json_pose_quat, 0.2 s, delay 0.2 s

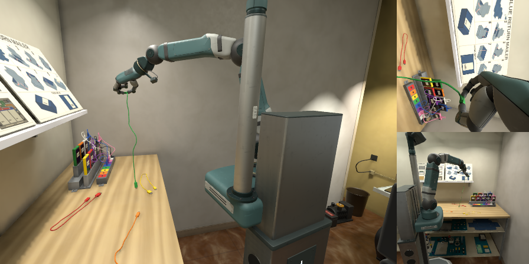R 496 431 482, 66 -2 -75, 5 100 3, 4, tips 13 33 107, 20 58 108, 7 45 63. Base. Camera -474 522 501, 88 -43 -20, -43 -90 3
{"arm": {"position": [0.496, 0.431, 0.482], "rotation": [0.352, 0.030, 0.936, 0.002], "gripper": 0.004, "thumb": [0.013, 0.033, 0.107], "index": [0.020, 0.058, 0.108], "middle": [0.007, 0.045, 0.063]}, "base": [0.000, 0.000, 0.000]}

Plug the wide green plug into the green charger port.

{"arm": {"position": [0.594, 0.401, 0.482], "rotation": [0.363, 0.096, 0.927, -0.011], "gripper": 0.000, "thumb": [0.015, 0.044, 0.101], "index": [0.021, 0.044, 0.098]}}
